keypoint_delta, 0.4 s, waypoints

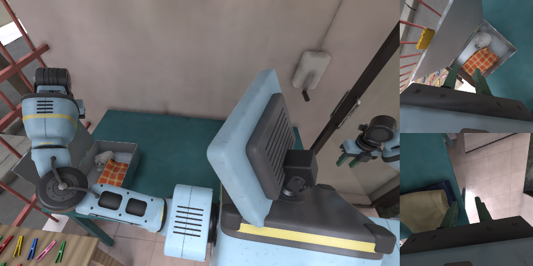R 605 666 449, 0 100 0, 99 0 -13, 40. L -449 517 482, -23 97 0, 92 21 34, 35. Base. Camera 1569, 1 74 68, 100 -2 0

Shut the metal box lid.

R500500500 L443484497472499486469484524 B500500500
